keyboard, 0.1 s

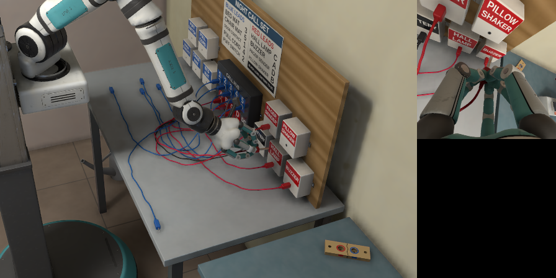R 180 1003 1294, 79 60 17, 0 27 -96, 5, tips 0 -9 141, 6 -2 139, 5 8 141, -3 13 143, -11 -10 143. Base. Camera 1201, 3 60 80, 100 -5 0

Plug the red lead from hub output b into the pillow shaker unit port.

> d11 f4 w5 k1 q3 z10
